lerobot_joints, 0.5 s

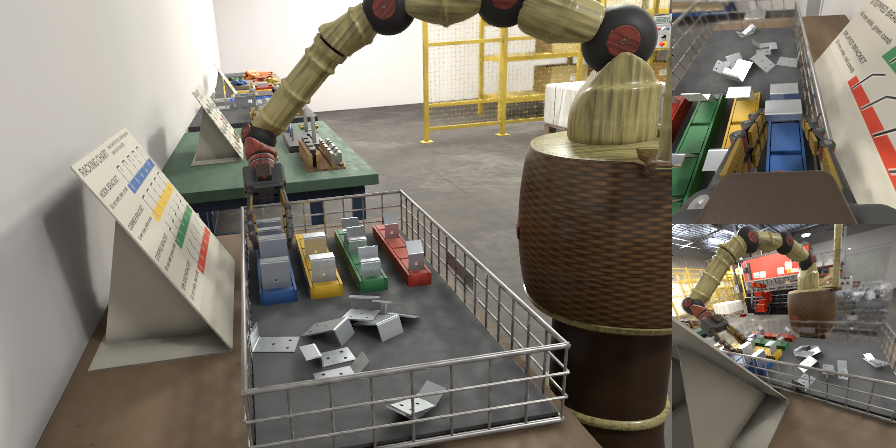R joints 2 65 15 55 45 78 -140, 704 164 109, -31 70 -64, 91 41 0, 55. Torso joints 289. Base. Camera 264 1210 500, 26 -91 -31, -97 -25 -6
{"j1.pos": 2.3, "j2.pos": 65.0, "j3.pos": 14.6, "j4.pos": 54.8, "j5.pos": 44.6, "j6.pos": 77.7, "j7.pos": -139.6, "grip.pos": 42, "t1.pos": 288.6, "forward.pos": 0.0, "left.pos": 0.0, "turn_left.pos": 0.0}

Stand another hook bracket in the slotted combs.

{"j1.pos": 2.3, "j2.pos": 67.5, "j3.pos": 14.8, "j4.pos": 53.1, "j5.pos": 44.8, "j6.pos": 77.0, "j7.pos": -140.3, "grip.pos": 35, "t1.pos": 288.7, "forward.pos": -0.2, "left.pos": -0.1, "turn_left.pos": 0.0}
